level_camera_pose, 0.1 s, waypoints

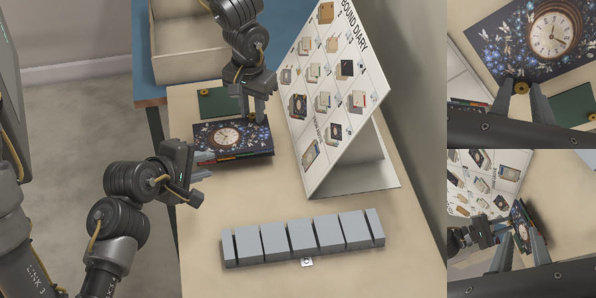R -121 960 966, 53 52 67, -23 85 -48, 25. L -29 1033 1188, 0 100 0, -83 0 56, 27. Base. Camera 1100, -6 69 72, 100 9 0
R470740491553552567477585452025 L493758547500600500417500556027 B500500500

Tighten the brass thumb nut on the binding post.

R470740491554552567478585452025 L493759547500600500401500512027 B501500500
